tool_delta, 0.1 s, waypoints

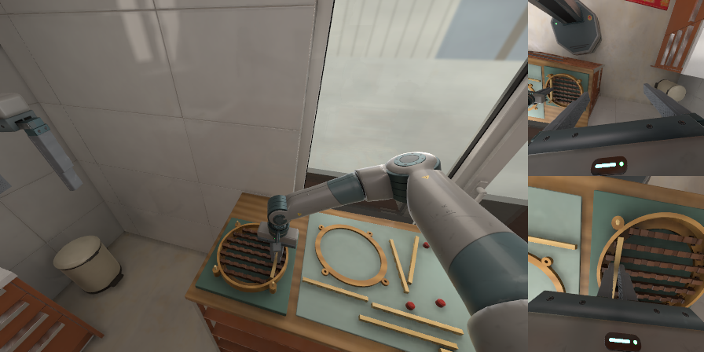R 47 678 404, 0 100 1, -96 0 27, 11. L -452 241 301, 0 100 0, -100 0 -7, 128. Base. Camera 741, 0 59 81, 100 0 0

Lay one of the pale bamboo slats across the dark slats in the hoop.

R500500501500501500489 L500500500500500500500 B500500500
